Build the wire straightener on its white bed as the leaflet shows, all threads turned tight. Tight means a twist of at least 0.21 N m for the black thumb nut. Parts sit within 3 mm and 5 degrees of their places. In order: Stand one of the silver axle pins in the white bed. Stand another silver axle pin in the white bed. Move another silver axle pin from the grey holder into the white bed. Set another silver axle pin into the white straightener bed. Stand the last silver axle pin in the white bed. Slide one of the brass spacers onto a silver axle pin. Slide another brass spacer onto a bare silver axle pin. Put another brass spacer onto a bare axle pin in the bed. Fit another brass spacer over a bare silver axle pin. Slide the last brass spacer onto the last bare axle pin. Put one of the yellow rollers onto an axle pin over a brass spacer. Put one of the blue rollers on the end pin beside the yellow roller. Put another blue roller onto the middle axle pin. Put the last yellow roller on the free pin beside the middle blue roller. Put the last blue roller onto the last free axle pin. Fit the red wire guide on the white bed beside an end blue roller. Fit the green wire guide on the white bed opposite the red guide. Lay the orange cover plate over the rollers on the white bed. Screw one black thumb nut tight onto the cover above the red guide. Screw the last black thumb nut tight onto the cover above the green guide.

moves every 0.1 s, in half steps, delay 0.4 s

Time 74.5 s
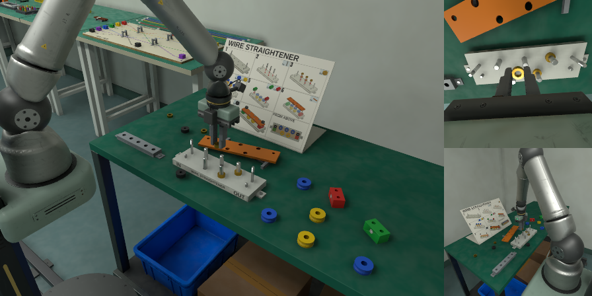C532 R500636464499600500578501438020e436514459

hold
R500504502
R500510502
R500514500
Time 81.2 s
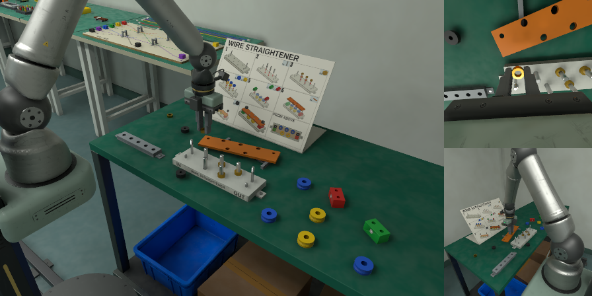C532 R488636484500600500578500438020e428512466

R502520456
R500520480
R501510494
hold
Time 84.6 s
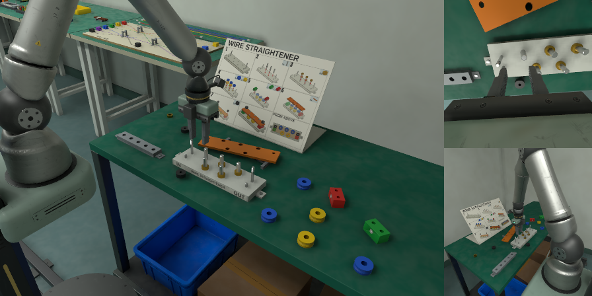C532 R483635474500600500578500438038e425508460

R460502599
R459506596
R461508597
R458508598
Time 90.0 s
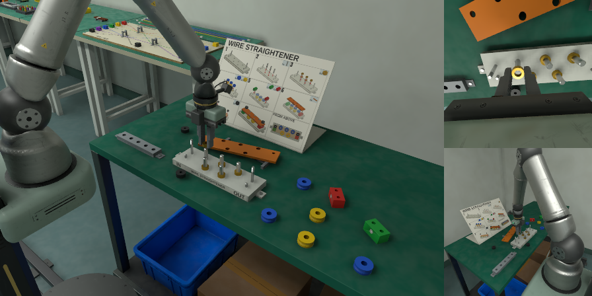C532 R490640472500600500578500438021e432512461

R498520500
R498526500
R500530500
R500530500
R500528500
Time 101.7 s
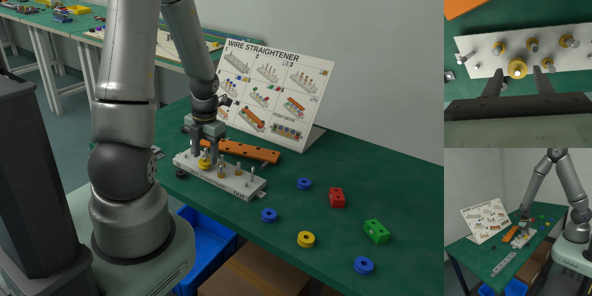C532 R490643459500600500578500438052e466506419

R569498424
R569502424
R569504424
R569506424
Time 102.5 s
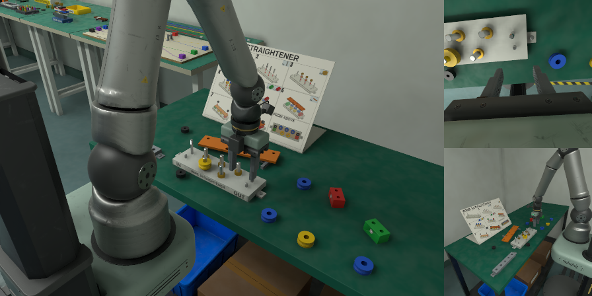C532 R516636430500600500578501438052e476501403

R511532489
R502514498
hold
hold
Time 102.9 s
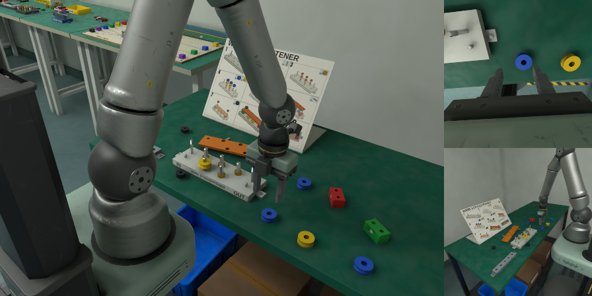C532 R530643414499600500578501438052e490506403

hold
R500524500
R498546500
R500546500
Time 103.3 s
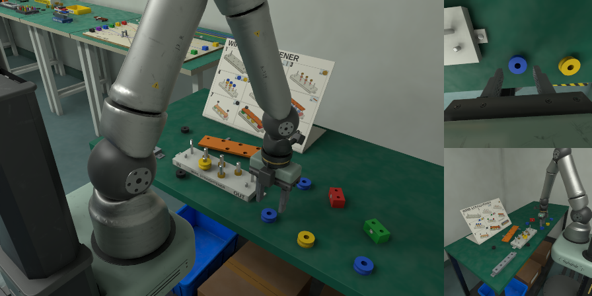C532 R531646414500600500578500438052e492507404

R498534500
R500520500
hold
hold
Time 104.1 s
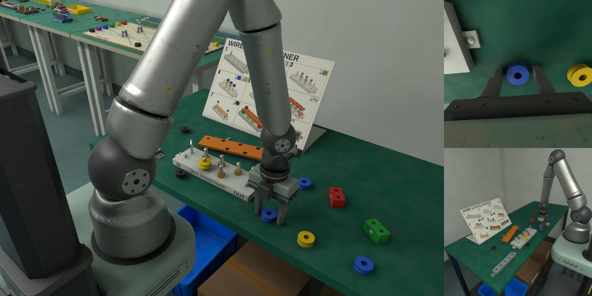C532 R531656414500600500578500438052e501512407

R500500500500500500490
R498496502500500500490
R496476504500500500490e470486503
R491454511
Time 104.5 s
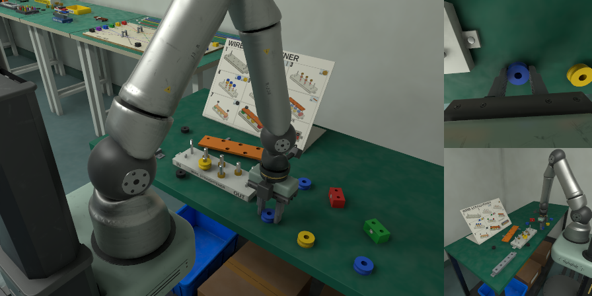C532 R531656414500600500578500438036e501512407

R477438532
R463434553
R451446570
R444460581
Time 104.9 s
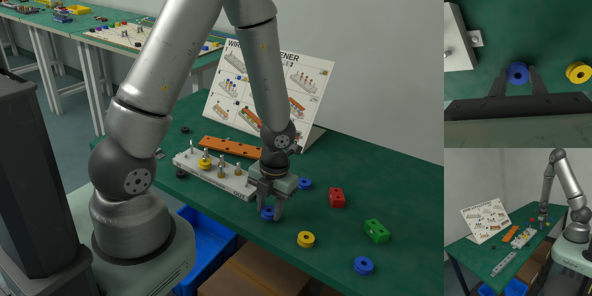C532 R530651415500600500578500438036e495509407

R442474585
R440482587
R438488587
R438492587
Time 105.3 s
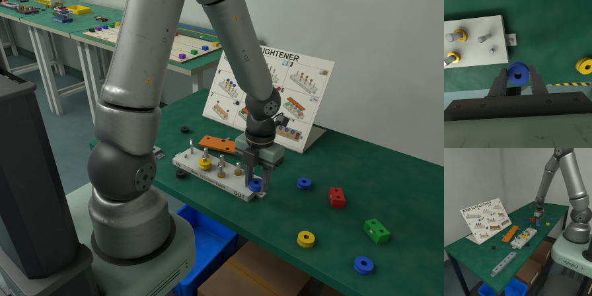C532 R521640427500600500578500438036e481504406

R438496587
R438500589
R440502587
R445506579
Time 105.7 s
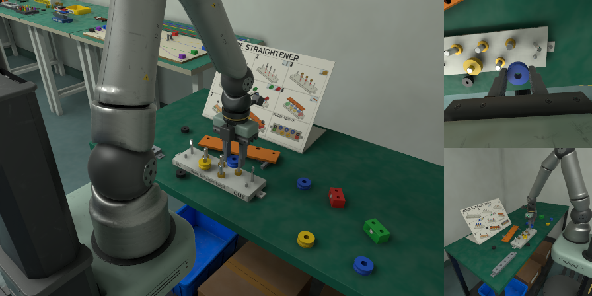C532 R508636446500600500578500438036e471503410

R459516556
R477522532
R491516513
hold
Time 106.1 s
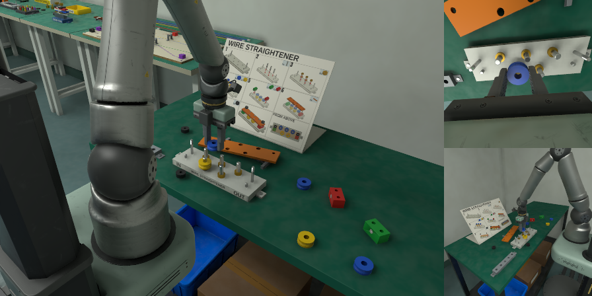C532 R494636466500600500578500438036e465505418

hold
R502500500
hold
hold
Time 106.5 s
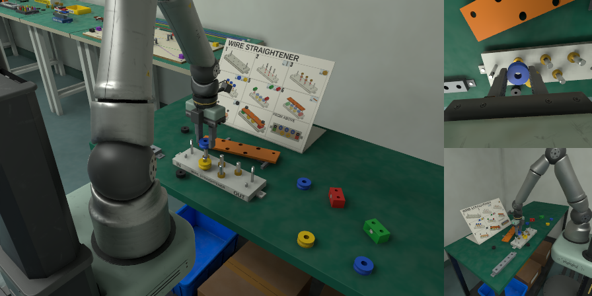C532 R489639472500600500578500438036e463509424

R502500500
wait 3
R500504500
R500510500
R500516500
R500520500
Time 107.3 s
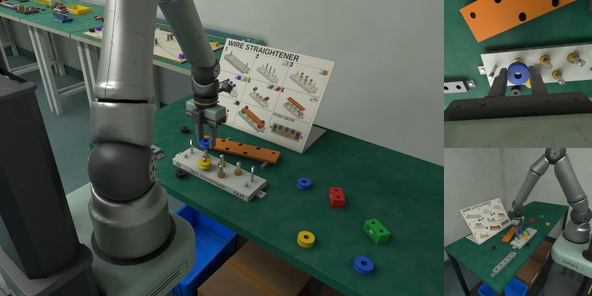C532 R490639472500600500578500438036e464509424

R500526498
R500530500
R498528500
R500522500
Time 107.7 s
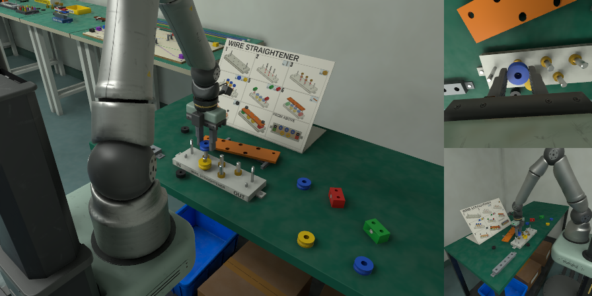C532 R490642472500600500578500438036e464510426

R500512500
R500504500
hold
hold
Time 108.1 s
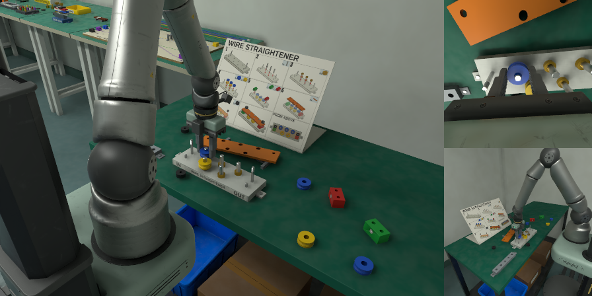C532 R490648472500600500578500438036e465513430

R500502500500500500515
hold
hold
hold
R500488500
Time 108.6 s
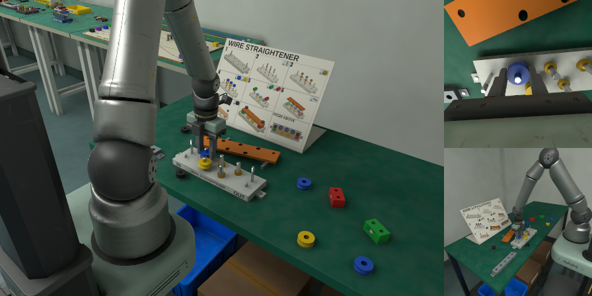C532 R490649472500600500578500438036e466513431

R502466500
R512448495e487474465
R529438489e492472455
R550450482
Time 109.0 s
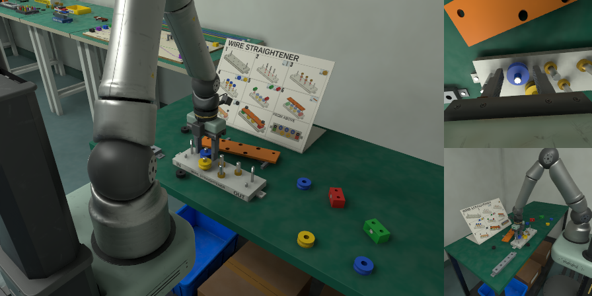C532 R490649472500600500578500438051e466514431

R573476472
R589496468
R594502464
R596502463
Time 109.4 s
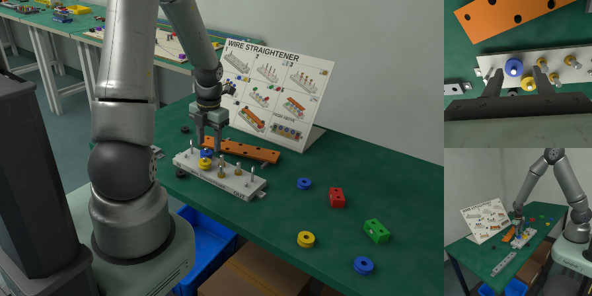C532 R494637470500600500578500438051e465508422

R596502465
R596504465
R596506465
R596508465
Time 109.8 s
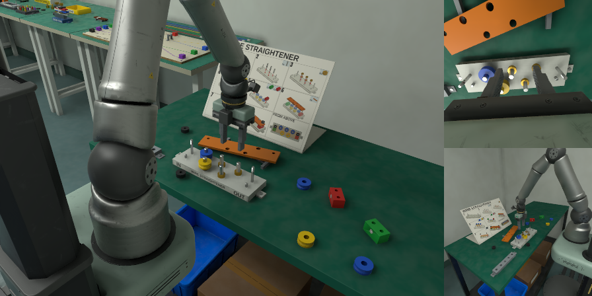C532 R511636464500600500578500438051e472508421

R596510465
R594516464
R589526466
R571532474
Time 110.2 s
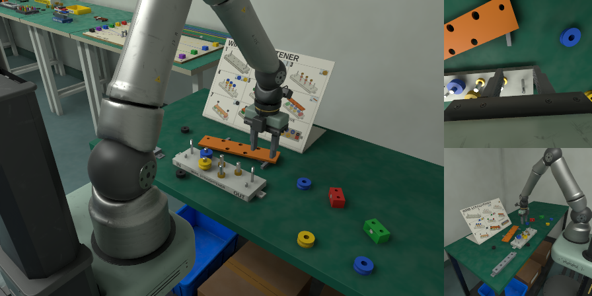C532 R533637456499600500578500438051e484511421

R539536486
R517530493
hold
hold
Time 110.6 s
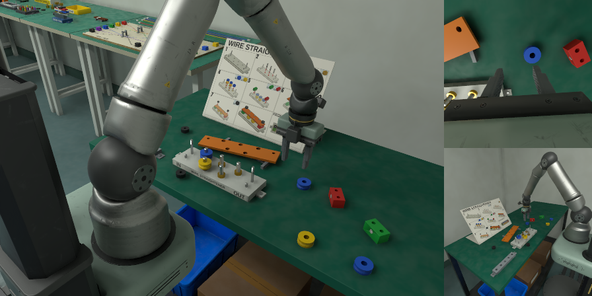C532 R556642447499600500578500438051e500519421

hold
hold
hold
hold
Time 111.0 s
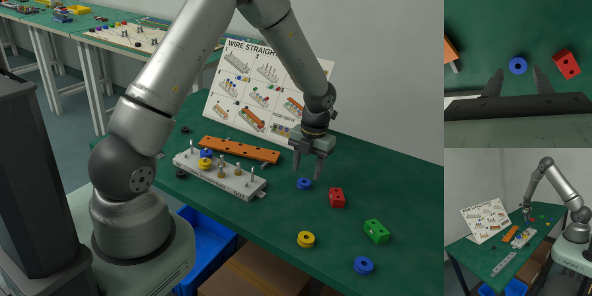C532 R559647446500600500578500438051e503521422

hold
R500524500e507512513
R500546498e518524520
R500546500
R500534500
R500520500
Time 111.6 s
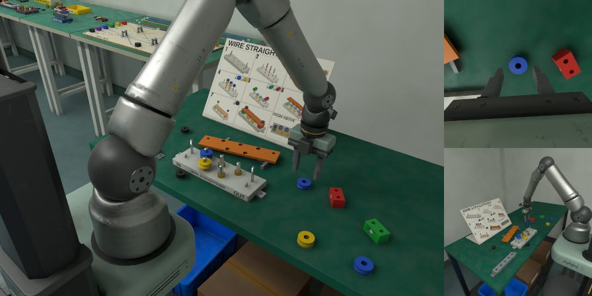C532 R559648446500600500578500438051e504522423

R500506500
hold
hold
R500500500500500500460
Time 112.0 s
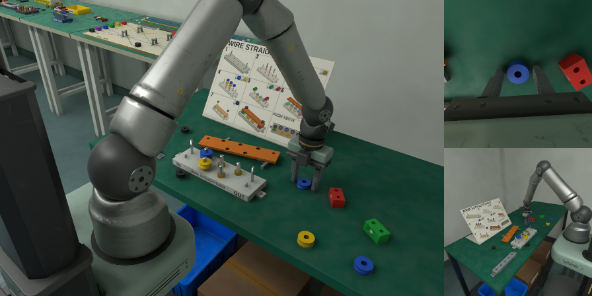C532 R559656446500600500578500438051e507526426

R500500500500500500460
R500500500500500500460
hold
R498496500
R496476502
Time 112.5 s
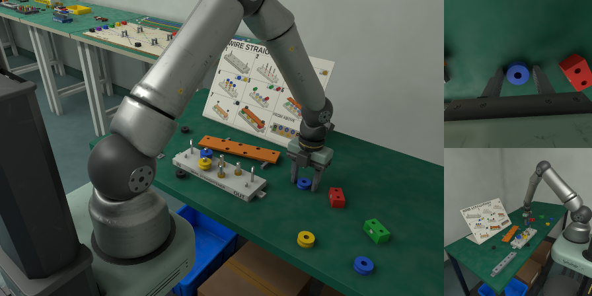C532 R559656446500600500578500438041e507526426

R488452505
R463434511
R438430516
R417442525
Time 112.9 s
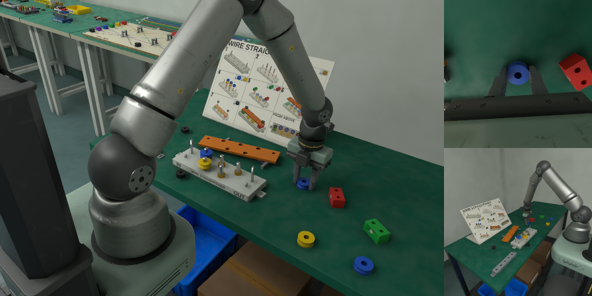C532 R559654446500600500578500438037e506525425

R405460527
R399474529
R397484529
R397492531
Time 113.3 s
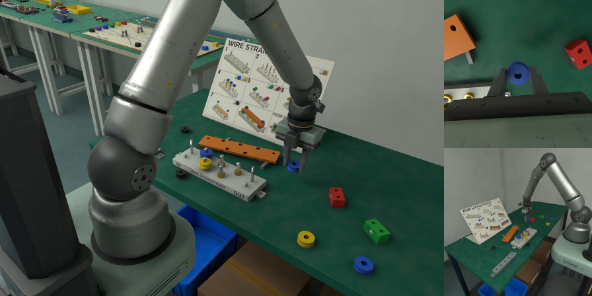C532 R546640450500600500578500438038e492514421

R395496531
R397500531
R405506528
R432516520
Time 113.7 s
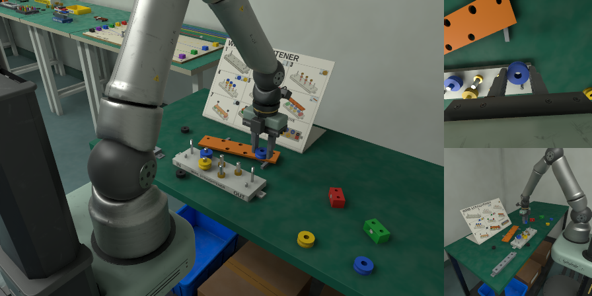C532 R523636456500600500578500438037e478508419

R461522510
R484516505
hold
hold
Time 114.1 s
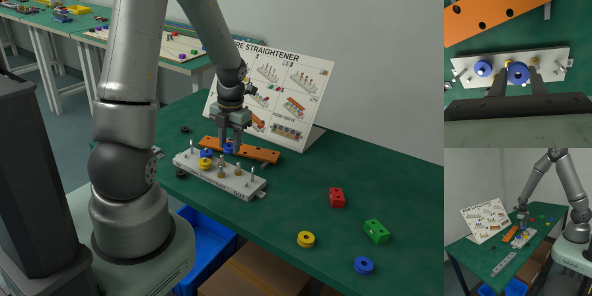C532 R505637462500600500578500438037e470506419

hold
R500504500
R500510500
R500514502
R500518502
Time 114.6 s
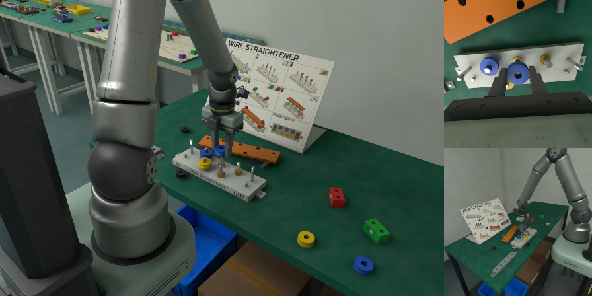C532 R501639463500600500578500438037e469507421

R500526500
R500532498
R500528500
R500522500
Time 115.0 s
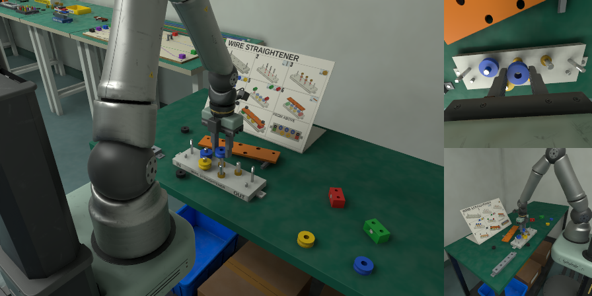C532 R501641463500600500578500438037e470508422

R500512500
R500504500
hold
hold
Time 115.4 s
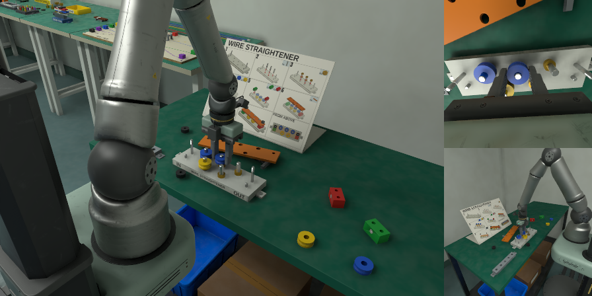C532 R501648463500600500578500438037e473512427

R500502500500500500515
hold
hold
hold
R500488500
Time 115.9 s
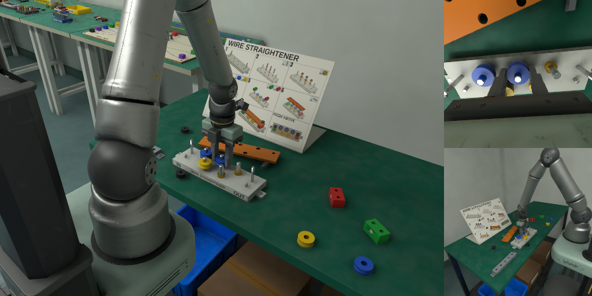C532 R501649463500600500578500438037e473512428

R502466498e482484476
R507448491e480474460
R516440477e485468446
R530452457
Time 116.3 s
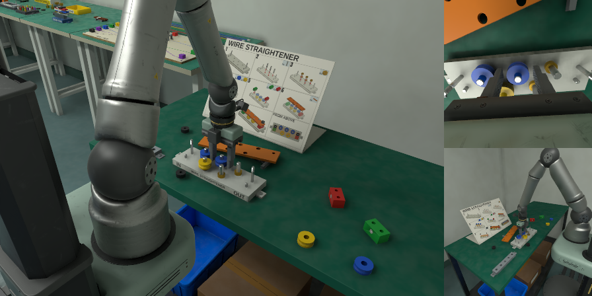C532 R501649463500600500578500438052e472512427

R546476438
R555494425
R558500419
R558502417
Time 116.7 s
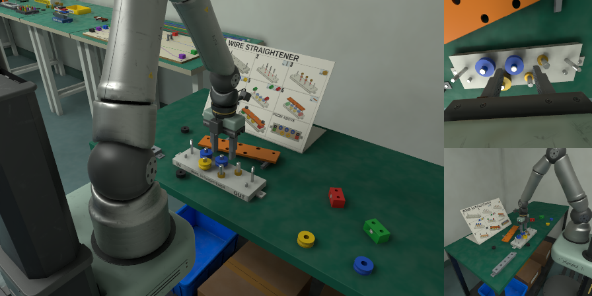C532 R504638459500600500578500438052e470505416

R560502419
R560502419
R558502417
R558504417
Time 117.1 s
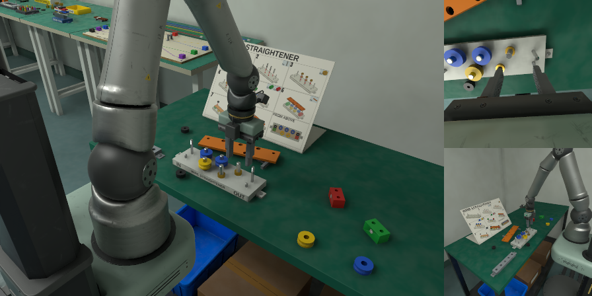C532 R514636444500600500578500438052e474504411

R560506419
R560508419
R558512419
R557518421
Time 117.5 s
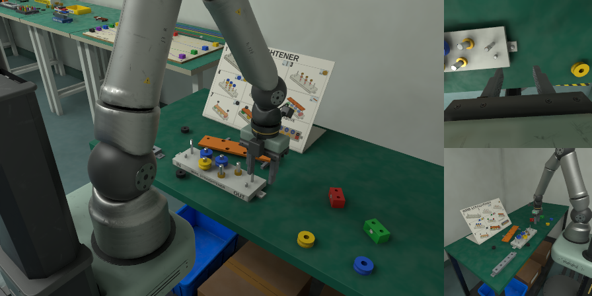C532 R529636424500600500578500438052e483503403

R555524425
R544530440e553522493
R525536464e544522502
R511528485
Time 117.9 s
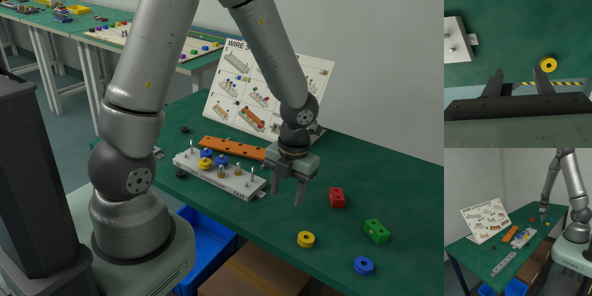C532 R540638408500600500578500438052e490505400

R502512496
R500502500
hold
hold
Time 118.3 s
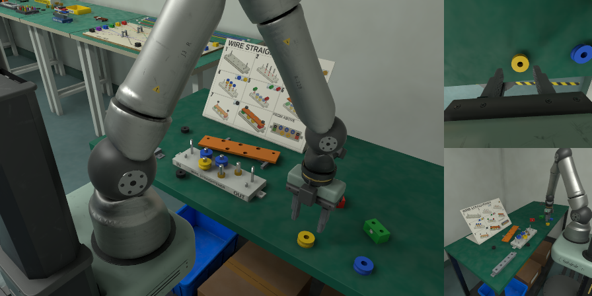C532 R550645395499600500578500438052e502510398

R498522500
R498544500
R500546500
R500534500
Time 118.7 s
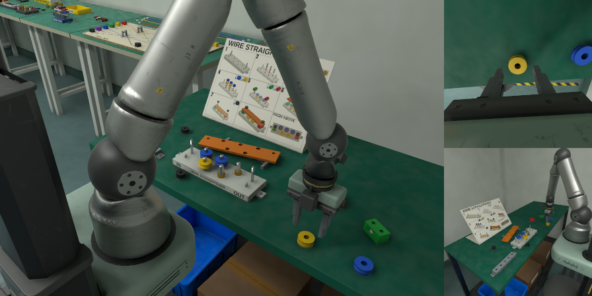C532 R550646394500600500578500438052e503511398

R500520500
hold
hold
hold
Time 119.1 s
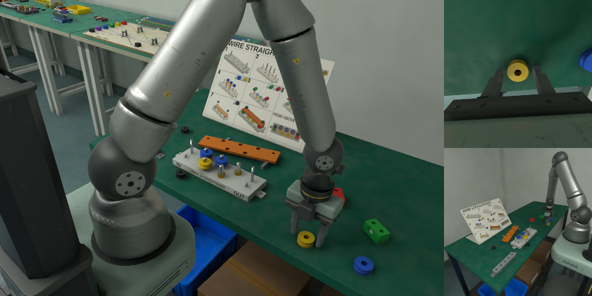C532 R550655394500600500578500438052e511515399

R500500500500500500460
R500500500500500500460
R500500500500500500463
hold
R500496500
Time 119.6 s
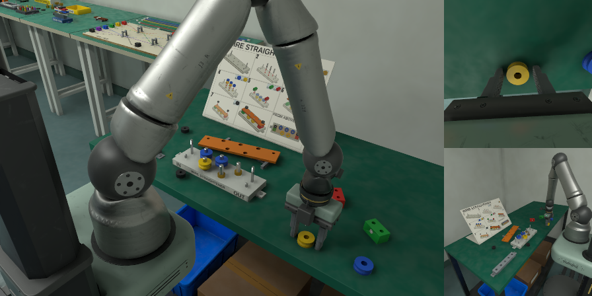C532 R550656394500600500578500438052e511516399

R498478504
R491460509
R478444524
R464438543
R449446556
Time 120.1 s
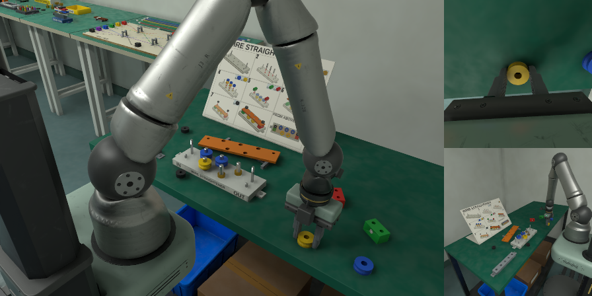C532 R550656394500600500578500438037e511516399

R442460565
R439472571
R437480573
R437486573
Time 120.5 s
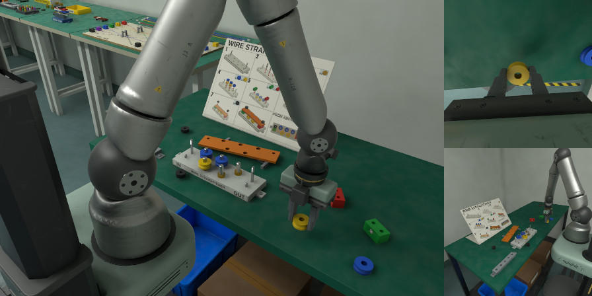C532 R545645400500600500578500438037e498508400

R437490573
R437494573
R435496574
R435498574
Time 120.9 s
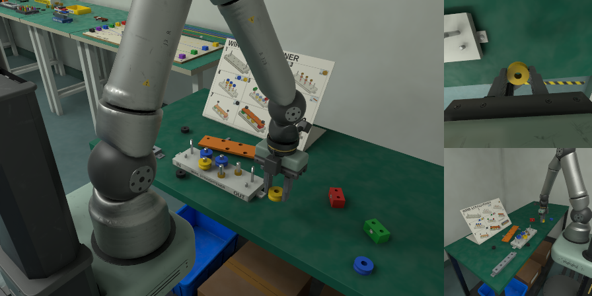C532 R530637417500600499578500438037e481503402

R435500572
R437504571
R444506565e473508532
R462514547
